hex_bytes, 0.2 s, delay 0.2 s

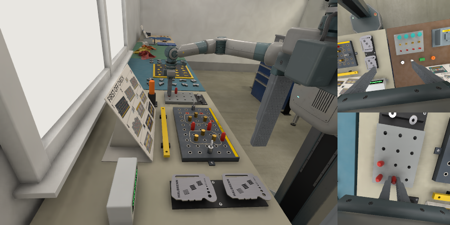R 30 463 1086, 0 100 0, 7 0 -100, 17. L 165 171 163, 0 100 0, 7 0 -100, 128. Base. Camera 485, 3 49 87, 100 -6 0

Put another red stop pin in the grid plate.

80280D6CF800800800FFA800800800800800800000800800800
